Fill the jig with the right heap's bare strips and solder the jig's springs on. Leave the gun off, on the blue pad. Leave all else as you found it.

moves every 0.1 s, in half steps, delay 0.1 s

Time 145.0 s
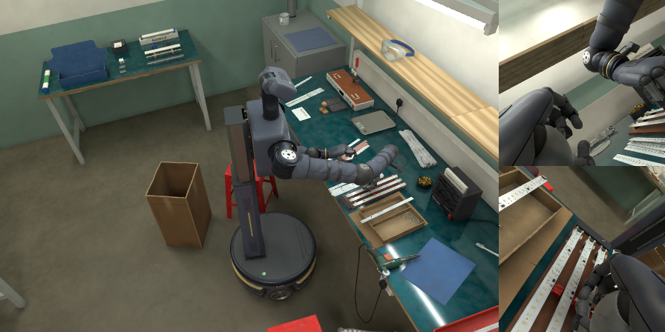C544 R614877588500600500409500459000t517539607i519553608m507544568r491541561l479540555e588805545 L600861626584553488448585508008t517469607i518437608m507456574r490460566l479461559e475861669

hold
Rt500501499i500499499
Rt500499500i500499500
Rt500498500i500502500
Rt500497500i500503500
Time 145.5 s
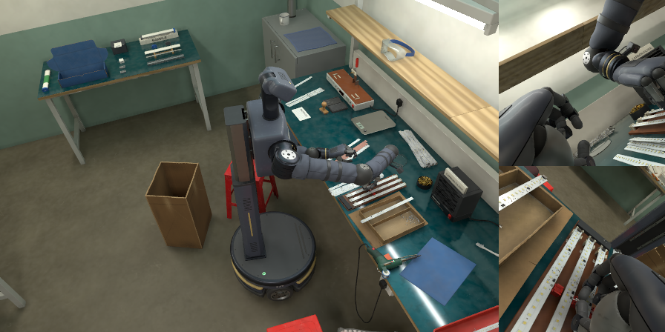C544 R614877588500600500409500459000t517538607i519553608m507544568r491541561l479540555e588805545 L600861626584553488448585508008t517469607i518437608m507456574r490460566l479461559e475861669

Ri499506500m500500502r500500501l500500501
Ri499504500m500499503r500500502l500500502
Rm500499503
Rm500500502r499500502l500500502
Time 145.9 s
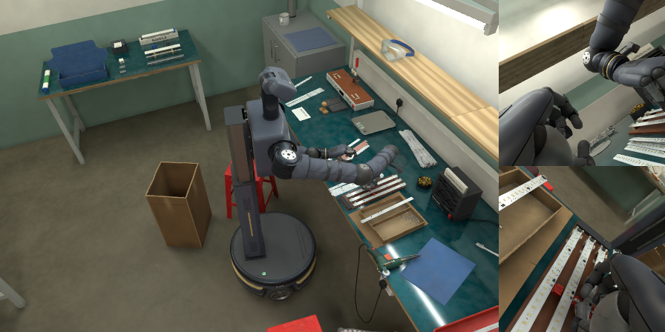C544 R614877588500600500409500459000t517536607i518559608m507543571r491541563l479540557e588805545 L600861626584553488448585508008t517469607i518437608m507456574r490460566l479461559e475861669

R500496500m500500502r499500502
R500492500
R500490500m500501502r500500502l500499501
hold
Rr500499501
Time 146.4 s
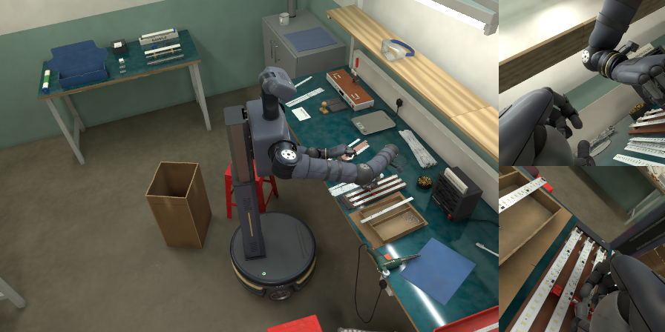C544 R614875588500600500409500459001t517535607i518559608m507543573r490541565l478540558e588804545 L600861626584553488448585508008t517469607i518437608m507456574r490460566l479461559e475861669

Rl501500501
hold
R495492497500508500500t500497500i500502500
R483478492502524500500e502488462
R472474488502540500500e497490438
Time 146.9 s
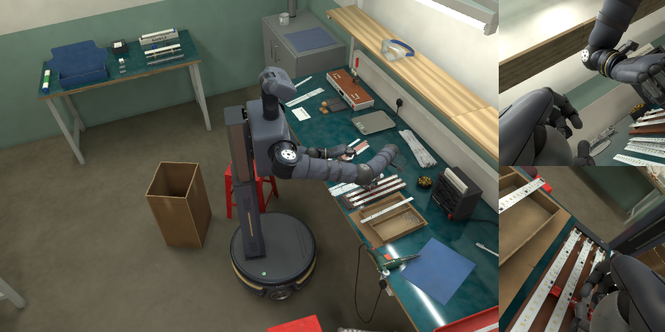C544 R613875587500600500408500461002t517535607i518559608m507544574r490540566l479539560e588804544 L600861626584553488448585508008t517469607i518437608m507456574r490460566l479461559e475861669

R463480484502550500500e492498425
R459490481502556502500e484504417
R459490481502560502500e478506413
R459492483504560501500e472506412
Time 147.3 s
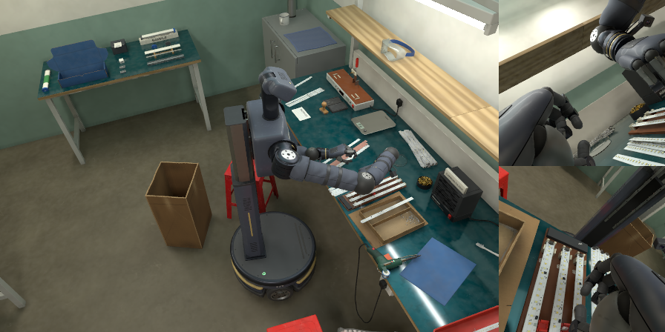C544 R606870584500600501400500495005t517533607i518561608m507544574r490540566l479539560e587803529 L600861626584553488448585508008t517469607i518437608m507456574r490460566l479461559e475861669

R457494482504560501500e466508413
R463496484502560502500e464504420
R472498488502560502500e463502428
R479498491504560501500e462498432
